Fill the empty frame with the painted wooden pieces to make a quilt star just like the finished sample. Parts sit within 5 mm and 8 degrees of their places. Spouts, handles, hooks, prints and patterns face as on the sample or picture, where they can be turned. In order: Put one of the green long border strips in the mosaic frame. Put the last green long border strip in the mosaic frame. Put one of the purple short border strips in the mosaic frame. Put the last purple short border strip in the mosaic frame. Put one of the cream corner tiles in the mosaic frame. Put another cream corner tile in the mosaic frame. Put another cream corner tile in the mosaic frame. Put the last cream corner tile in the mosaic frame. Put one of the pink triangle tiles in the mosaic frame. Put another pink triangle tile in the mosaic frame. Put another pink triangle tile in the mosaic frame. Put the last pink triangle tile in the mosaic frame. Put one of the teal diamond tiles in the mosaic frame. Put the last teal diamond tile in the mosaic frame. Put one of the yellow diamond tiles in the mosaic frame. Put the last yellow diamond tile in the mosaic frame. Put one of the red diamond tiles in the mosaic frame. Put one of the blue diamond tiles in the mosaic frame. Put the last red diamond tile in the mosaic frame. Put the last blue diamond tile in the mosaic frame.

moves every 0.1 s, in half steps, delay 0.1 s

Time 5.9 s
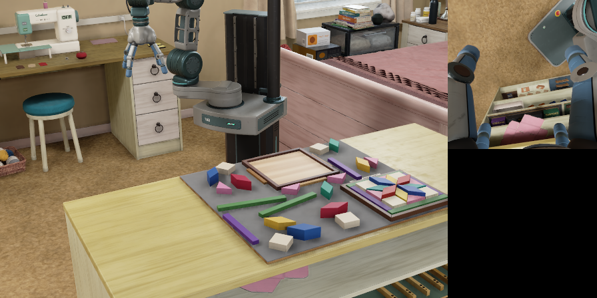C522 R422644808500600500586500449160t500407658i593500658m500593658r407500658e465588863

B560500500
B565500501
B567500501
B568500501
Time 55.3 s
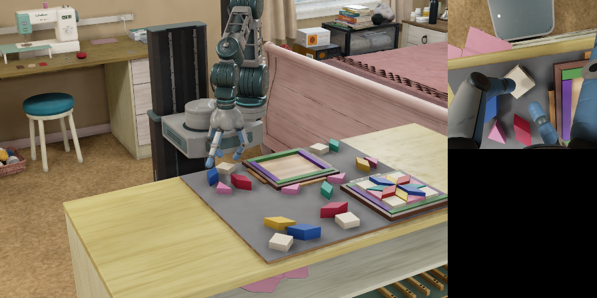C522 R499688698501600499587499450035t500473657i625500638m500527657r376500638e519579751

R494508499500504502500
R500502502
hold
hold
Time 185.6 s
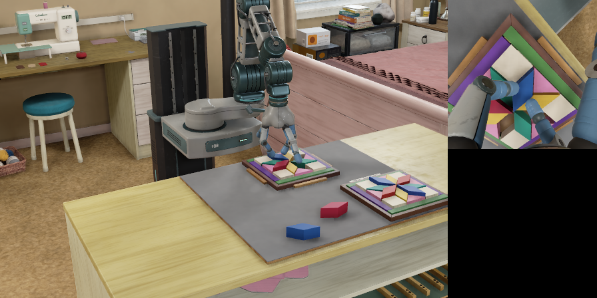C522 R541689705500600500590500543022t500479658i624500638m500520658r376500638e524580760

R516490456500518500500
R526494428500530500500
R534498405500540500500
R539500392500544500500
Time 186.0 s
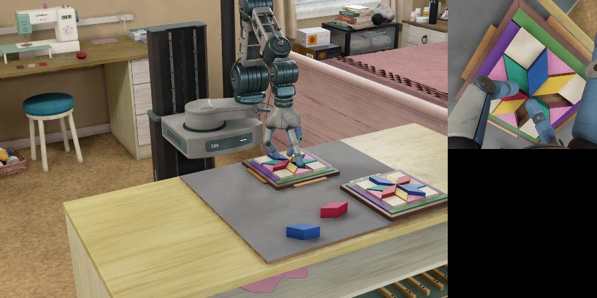C522 R545687694500600500596500528022t500479658i624500638m500520658r376500638e526581753

R539500390500546500500
R539498390500546498500
R541498388498546498500
R541498388498546498500e525544412
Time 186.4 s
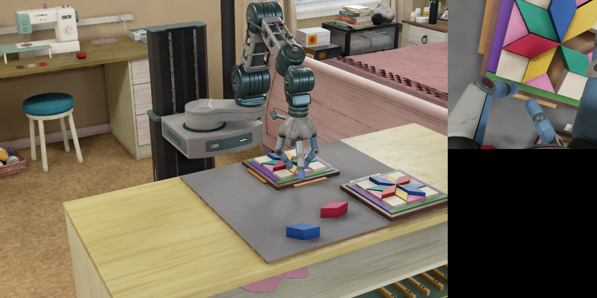C522 R554687671500600501600500495022t500479658i624500638m500520658r376500638e532586732

R541498388498546498500e525550412
R539498390498546498500
R539500388498546500500
R541500388498546500500
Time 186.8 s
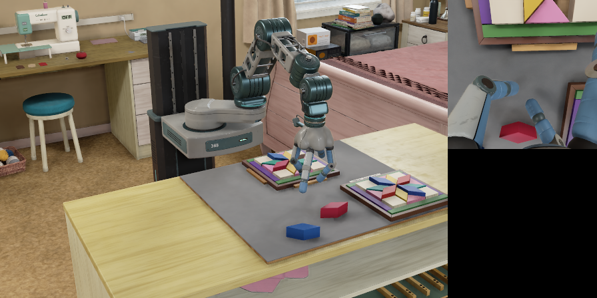C522 R562686648499600501592501461022t500479658i624500638m500520658r376500638e537596713

R541498390498544498500
R534498403498540498500
R527500417498534498500
R520500446498522498500
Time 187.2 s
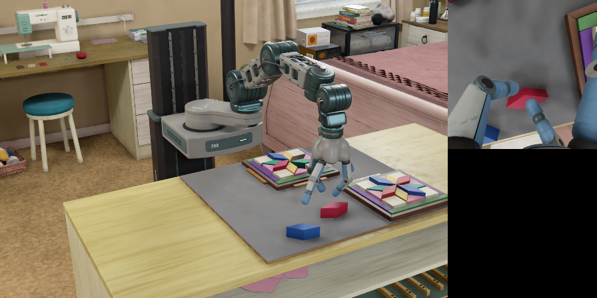C522 R570686626499600501576501435022t500479658i624500638m500520658r376500638e541610693

R510498473500510498500
R503496492500504498500
hold
R502500498
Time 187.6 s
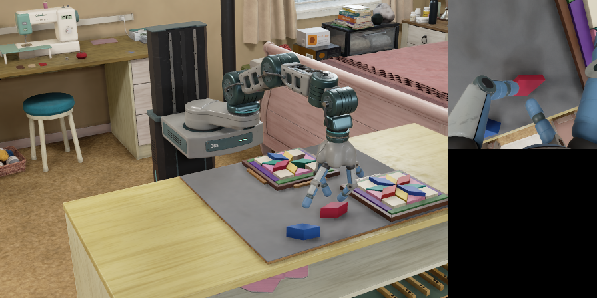C522 R572686621500600501570501429022t500479658i624500638m500520658r376500638e541617685

hold
hold
R498504500
R500508500
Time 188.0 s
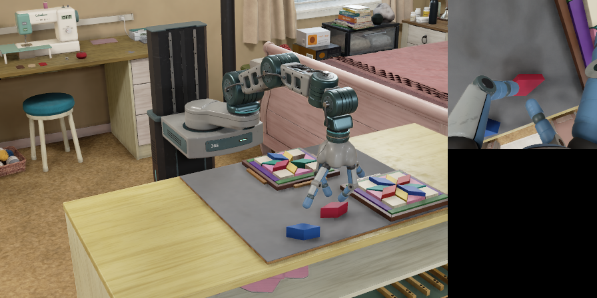C522 R572686621500600500570500429022t500479658i624500638m500520658r376500638e541617685

R500518498
R500524500
R498522500
R500512500
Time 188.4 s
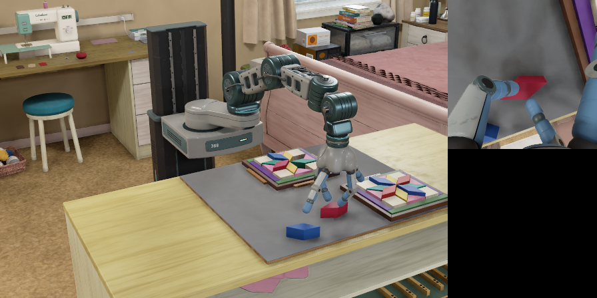C522 R572690621500600501570501429022t500479658i624500638m500520658r376500638e541618685

R500506500
hold
hold
Rt500505500m500494500
hold
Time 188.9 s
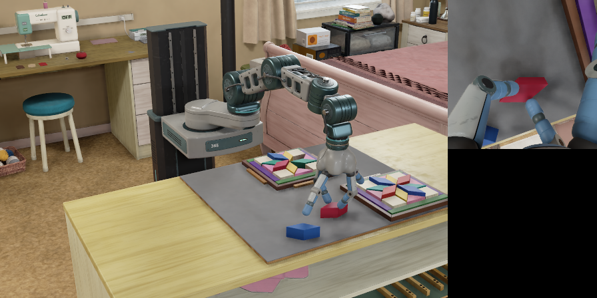C522 R572691621500600500570500429022t500480658i624500638m500520658r376500638e541618685

Rt500505500
Rt500506500m500493499
Rt500501499m500493499
Rt500503498m500496498
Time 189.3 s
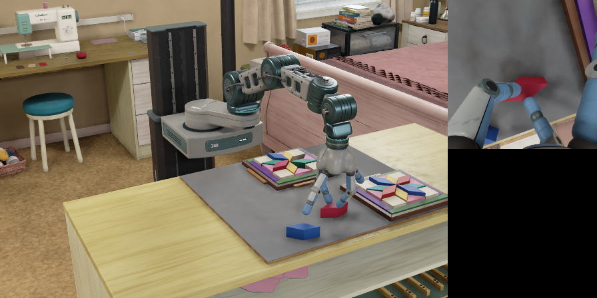C522 R572691621500600500570500429013t500484659i624500638m500516659r376500638e541618685

Rt500506496i497500503m500491495r502500502
R500504500500500500500t500510495i494500505m500487492r505500504
Rt500511495i493500506r507500506
Ri493500505r507500505
Rt500510495i493500505r507500505
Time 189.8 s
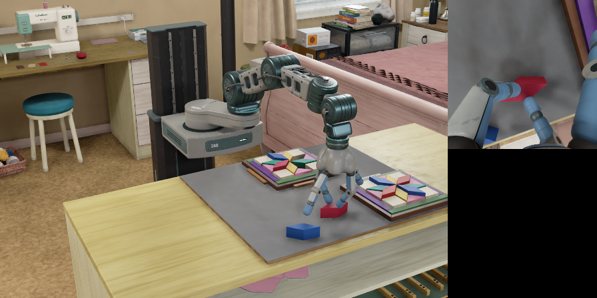C522 R572691621500600500571500429014t500483658i619500642m500516658r380500641e541618685

Ri493500505r507500505
Ri493500505r507500505
Ri493500505r506500504
R500498500t500509496i493500504m500488494r507500504
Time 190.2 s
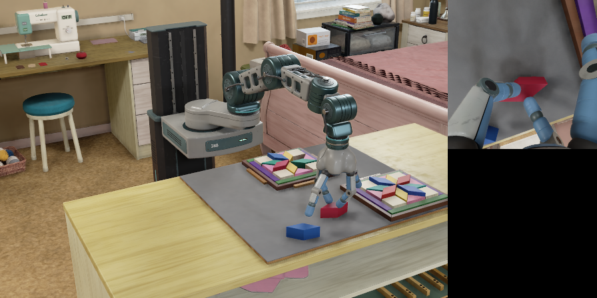C522 R572691621500600500571500429014t500483658i611500648m500516658r388500647e541618685

R500490500t500508497i493500504m500490495r506500504
R500472500t500507497i493500504m500491495
R500452500t500506497i497500502m500491496r503500502e498492502
R499446508500498500500i501500500m500492496e499486512
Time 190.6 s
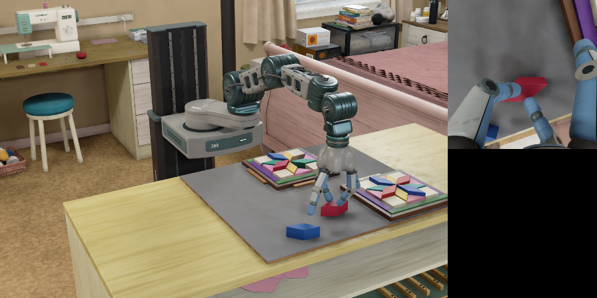C522 R572689621500600500571500429014t500484658i603500653m500516658r395500652e541617685

R496458524500496500500t500505498i504500498r499500500
R492476549500492500500i504500497r497500499
R486490577500488500500i504500497r496500498
R483496602500484500500i504500498m500493497r497500498
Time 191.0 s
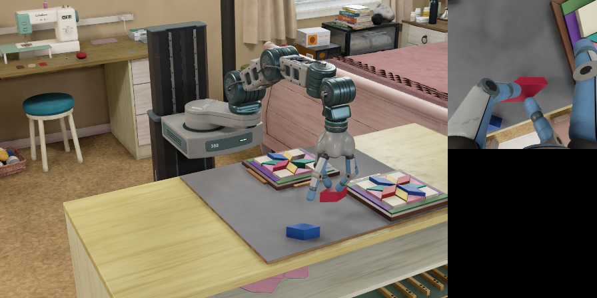C522 R572680626500600500573500431014t500484658i605500652m500516658r395500652e541611691

R480498614500482502500i504500498r497500498
R480498616500482502500
R480500618502482502500
R480500618502482502500t500504498i501500499r498500499
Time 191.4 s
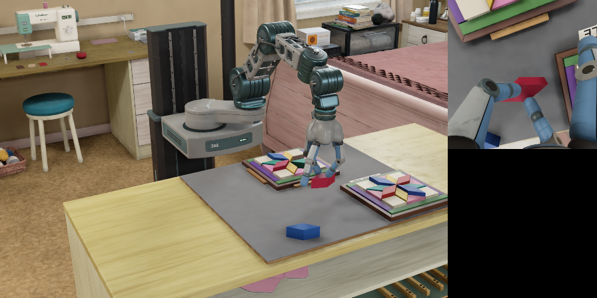C522 R568680648501600499581499441014t500484658i609500650m500517658r391500650e539597712

R478500618502482502500i501500499
R480500618502482502500i501500499
R480500618502484502500i501500499r499500499e480472600
R480500616502484502500
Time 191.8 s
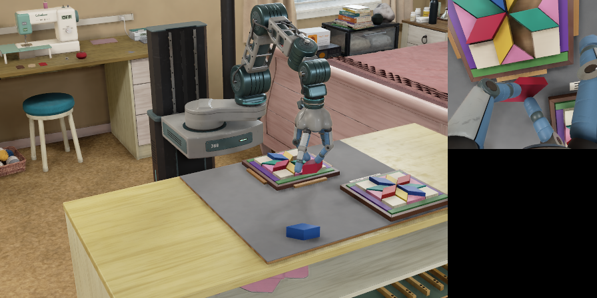C522 R563680673501600500588499452014t500484658i610500649m500517658r389500649e535587734

R480498616502482502500
R481500606500482502500
R483502590500486500500
R489502565502490500500
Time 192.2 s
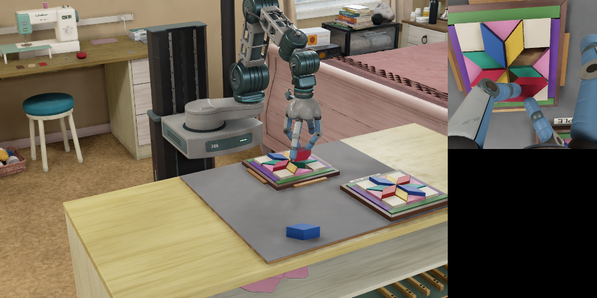C522 R559680697500600499593499464014t500484658i611500648m500517658r389500648e529582754

R495500535
R499500512502498502500
hold
R500500500
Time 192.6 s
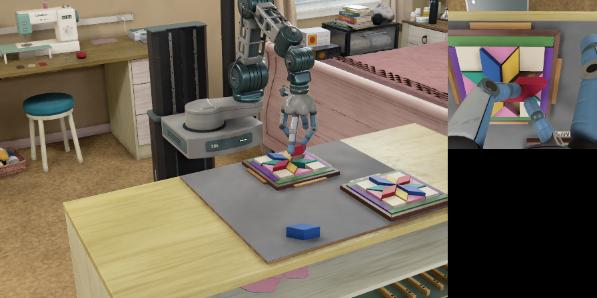C522 R557680706500600500595499468014t500484658i611500648m500517658r389500648e526580762

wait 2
R500502500
R500504498
R500510498
R500518500
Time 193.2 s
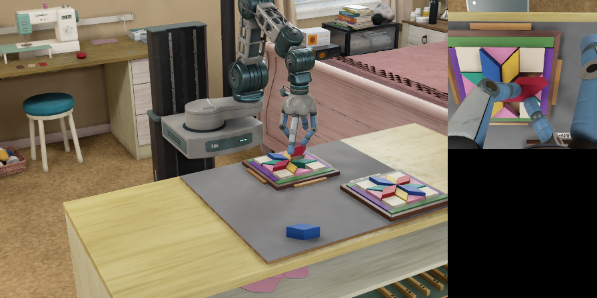C522 R557681706500600500595500468014t500484658i611500648m500517658r389500648e527580761

R500526500
R500530500
R498530500
R498526500
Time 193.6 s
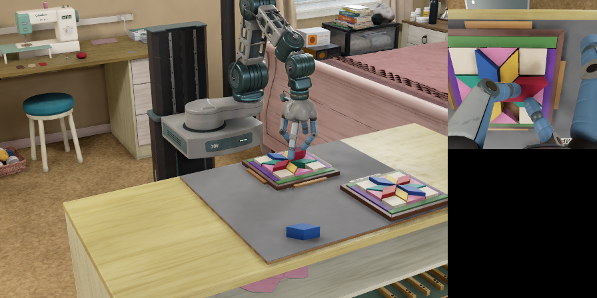C522 R557686706500600500595500468014t500484658i611500648m500517658r389500648e528581759

R500518500
R500510500
hold
hold
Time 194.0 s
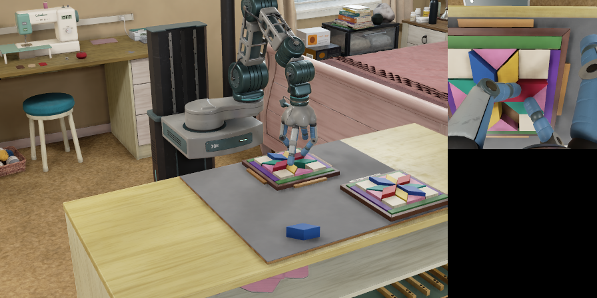C522 R557690706500600500595500468014t500484658i611500648m500516658r389500648e529582757

Rt500504498i502500499m500494497r499500499
Rt500501499i506500496m500498498r494500496
Rt500497499i511500492m500502499r489500492
Rt500496500i510500492m500504500r489500491
Rt500496500i508500493m500504500
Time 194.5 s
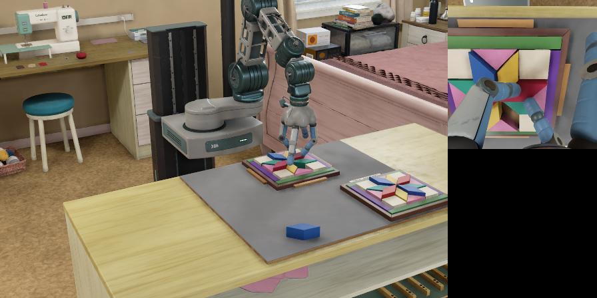C522 R557690706500600500595500468015t500482657i618500643m500517657r381500643e529582757

Rt500498500
Ri502500498
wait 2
R500494498500502500500
R499490492500504500500
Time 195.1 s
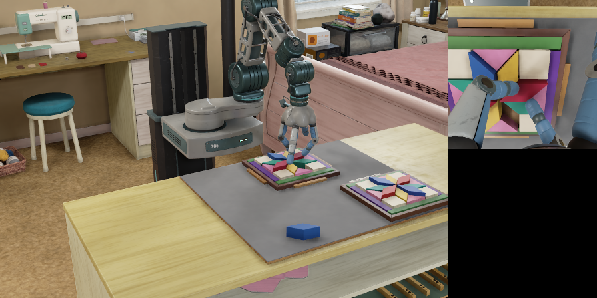C522 R557690706500600500595500468022t500480657i624500638m500520657r376500638e529582757

R498488472502512500500
R495492446504522498500
R491496414506534498500
R489498393506542498500
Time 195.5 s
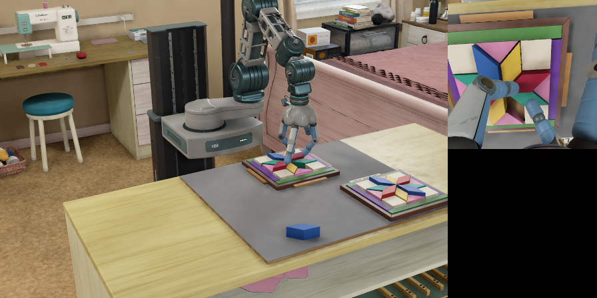C522 R557688700500600501592500460022t500480657i624500638m500520657r376500638e530582753

R488500381506548496500
R488502379505552494500e502534402
R486502379503552494500e498538402
R484500379503552494500
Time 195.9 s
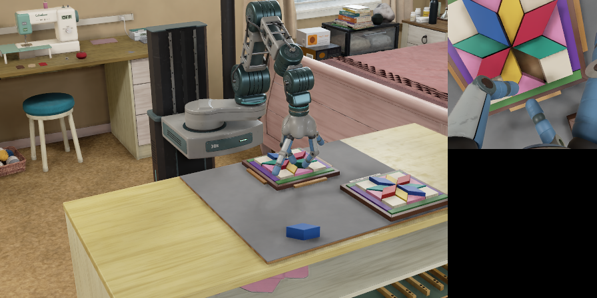C522 R555687677504600505573501431022t500480657i624500638m500520657r376500638e531587733

R486500377503552494500
R486500377501550492500
R486500379501550492500
R486498379501550492500
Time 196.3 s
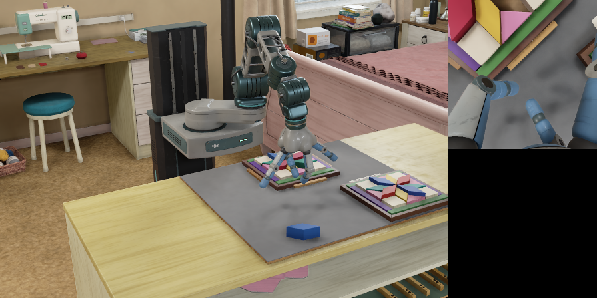C522 R552688651510599506542501409022t500480657i624500638m500520657r376500638e529595711

R486496379499552490500
R488494381497552490500
R488492381497552490500
R488492381499550490500
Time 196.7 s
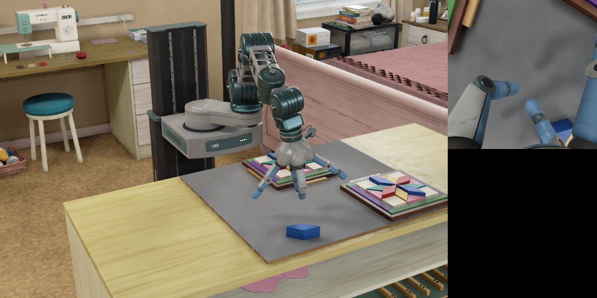C522 R549687626516599501506500400022t500480657i624500638m500520657r376500638e523603691

R488492383497550490500
R491494390497546492500
R495498414495536492500
R495502440496526494500
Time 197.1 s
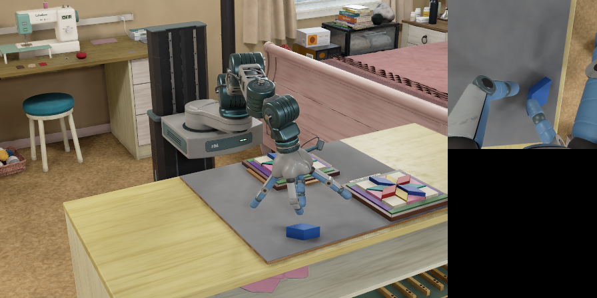C522 R547685601520598494470501404022t500480657i624500638m500520657r376500638e514614672

R501504468
R505504488498504498500
R502504496
R500500500500500498500
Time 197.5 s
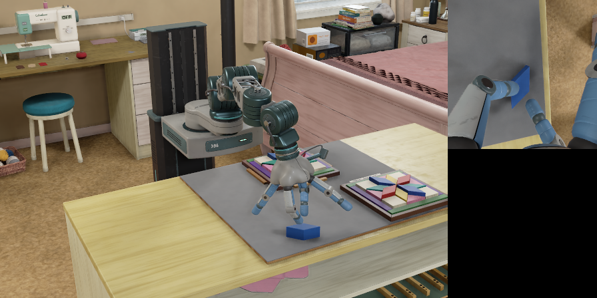C522 R546686593521597490459500409022t500480657i624500638m500520657r376500638e510620666

hold
hold
hold
R502504502
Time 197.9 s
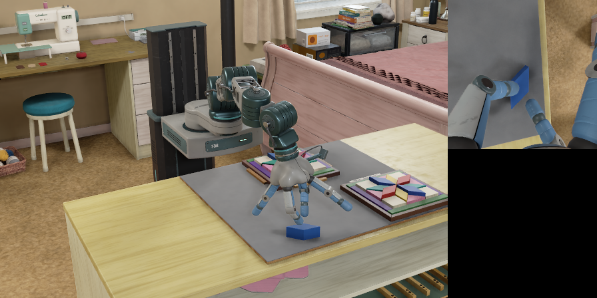C522 R546686593522597490459500409022t500480657i624500638m500520657r376500638e510620665

R500510502500502500500
R500518502
R502522502
R500520500
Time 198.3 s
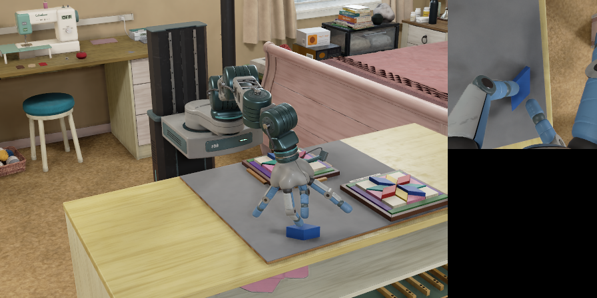C522 R547688593522597490458500409022t500480657i624500638m500520657r376500638e511620666

R500514500
hold
hold
hold
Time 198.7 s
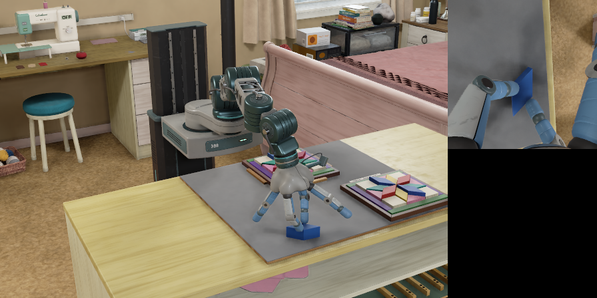C522 R547691593522597490458500409022t500480657i624500638m500521657r376500638e512621667

Rt500504500m500495500
hold
Rt500505500m500495500
R500502498t500505500m500494500
Rt500499500m500494500
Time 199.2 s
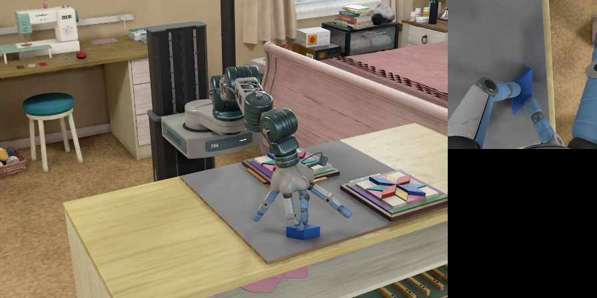C522 R547691593522597490458500409015t500483658i624500638m500517658r376500638e512620667

Rt500502499m500498499
Rt500505497i498500502m500494496r501500501
Rt500509496i495500504m500490494r504500503
Rt500510495i493500506m500487493r507500506
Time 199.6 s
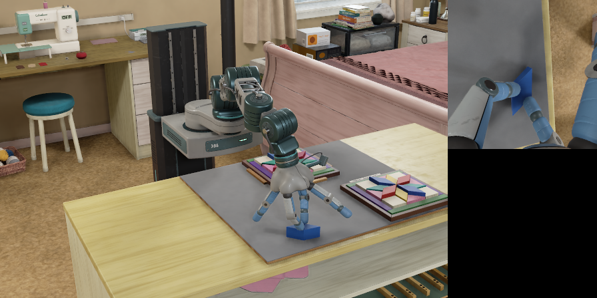C522 R547691593522597490458500409014t500483658i623500639m500515658r377500639e512621666

Ri493500505r507500506
Ri493500505r507500505
Ri493500505r507500505
Ri493500505r507500505
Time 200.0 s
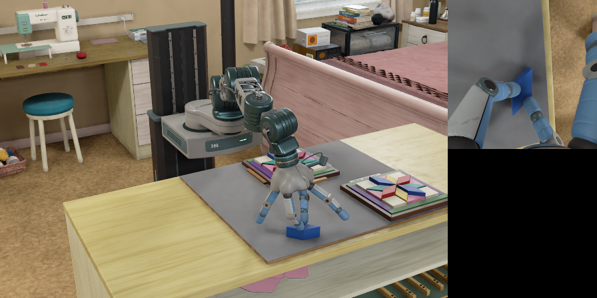C522 R547691593522597490458500409014t500483658i615500645m500515658r385500646e512621666

Ri493500505r507500505
Ri493500504r507500505
R500502500t500509496i493500504m500488494r507500504
R500494500t500508497i493500504m500490495r504500502
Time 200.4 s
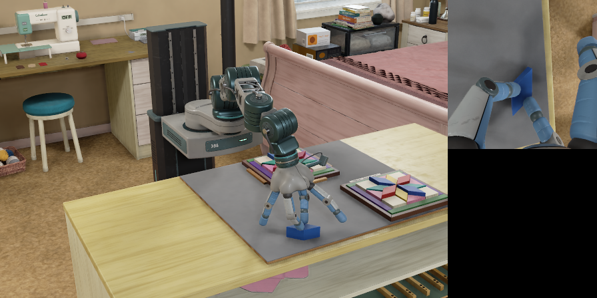C522 R547691593522597490458500409014t500483658i607500651m500515658r393500652e512621666

R500482500t500507497m500491496r501500501
R500458500m500492496r501500500
R500442504500498500500t500506497i501500500r499500499
R502452520500486500500t500505498i503500499m500493497r496500497
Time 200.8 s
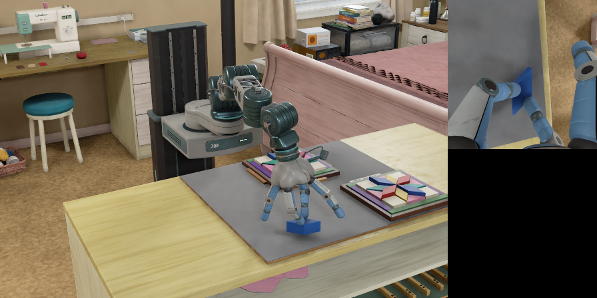C522 R547685593522597490458500409014t500483658i601500654m500516658r396500653e511619666

R503472540500470500500i505500498r498500498e502474518
R510488569500448500500i504500497r498500498e517472537
R512496591500432500500i504500497m500493497r498500499e524470548
R511500605502422500500i503500498r497500498
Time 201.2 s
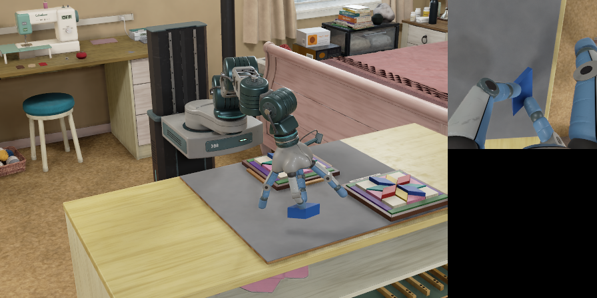C522 R548680603524597496485499401014t500484658i606500652m500516658r394500651e511614670

R511500611502418500500t500504498i503500498r497500499
R513502611502416500500
R516502613502416502500i502500499m500494497r498500499
R518502613502416502500
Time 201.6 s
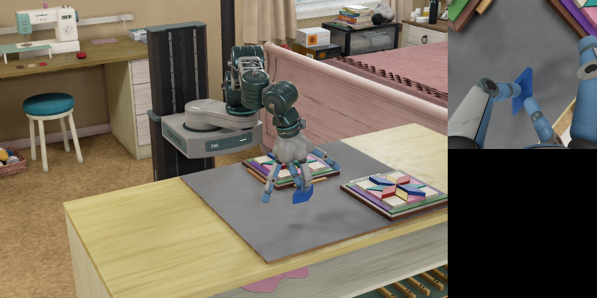C522 R551680627523597510542499409014t500484658i609500649m500516658r390500649e516609682

R518502613502416502500r498500499
R518502613502416502500i501500499r499500499
R518500613502416502500
R518500613500416502500r498500498e536500575
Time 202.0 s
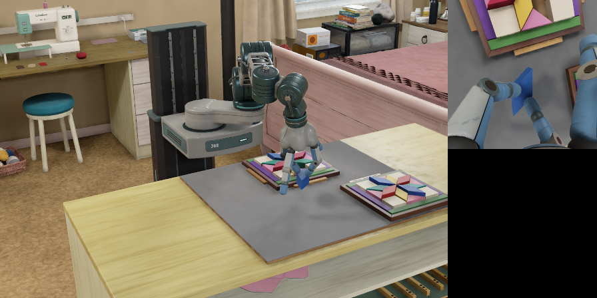C522 R554680650513597520586499450014t500484657i611500649m500517658r389500648e523609695

R518502615502416500500r500500499e533500585
R518502617502416502500
R518502613502418502500e524508594
R516502599500426502500e518508595
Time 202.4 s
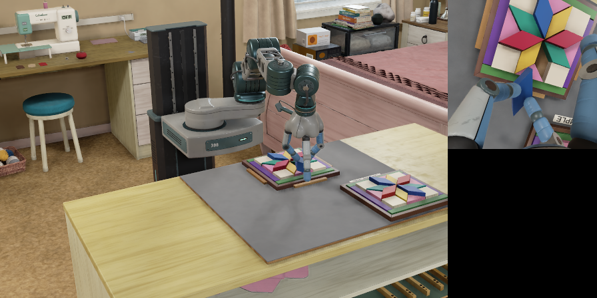C522 R557680674499597524600500508014t500484657i611500648m500517658r389500647e530611712

R513500585500440502500e511510577
R506502552500462502500
R502504524502482502500
hold
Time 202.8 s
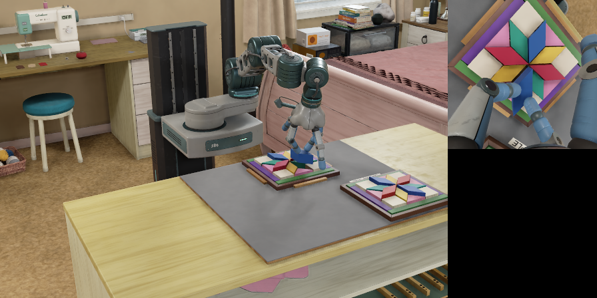C522 R559680689489597521590500544014t500484657i611500648m500517658r389500647e532613727

hold
R500500500
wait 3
R498502498
R498510498
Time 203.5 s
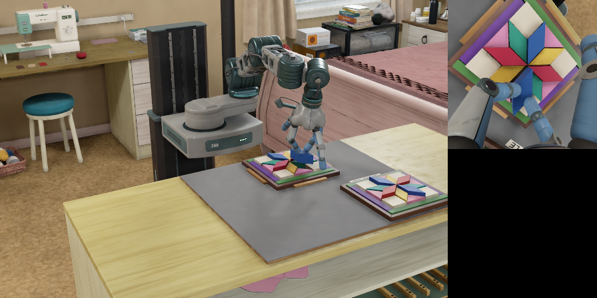C522 R559680689489597522589500545014t500484657i611500648m500517658r389500647e532613728

R498518500
R500526502
R500530500
R500530500e497532506
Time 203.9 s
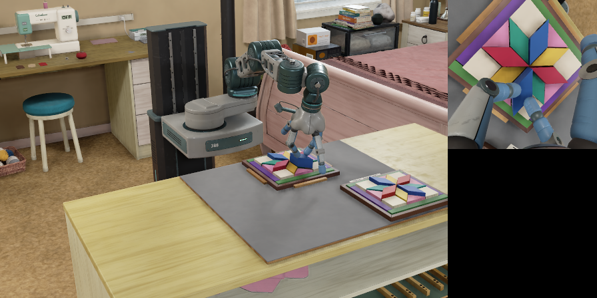C522 R558685689489597522589500545014t500484657i611500648m500517658r389500647e532616727

R500526500e497524508
R500516500
R500508498
R500504500
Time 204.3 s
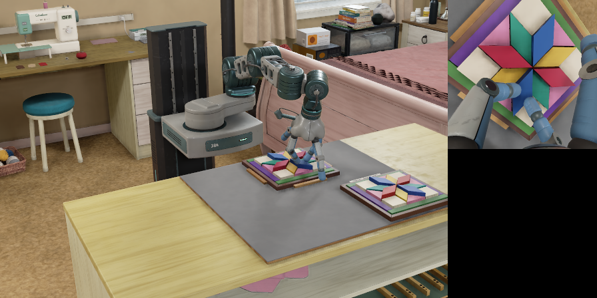C522 R558689689489597522590500545014t500484657i611500648m500517658r389500647e531621728

hold
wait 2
Rt500503499i501500499r499500500
Rt500500499i506500496m500498498r496500498
Rt500497500i511500492m500502499r493500495
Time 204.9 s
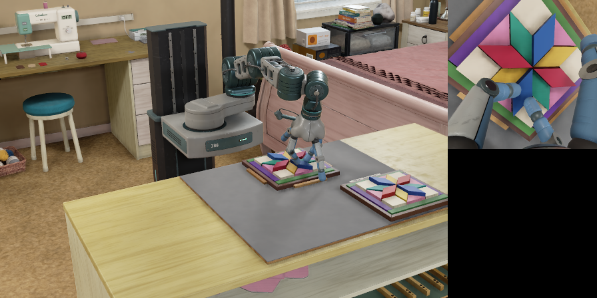C522 R558690689489597522589500545014t500484658i611500648m500517658r388500647e531622728

Rt500496500i511500491m500504500r490500493
Rm500504500r491500493
Rr494500495
hold
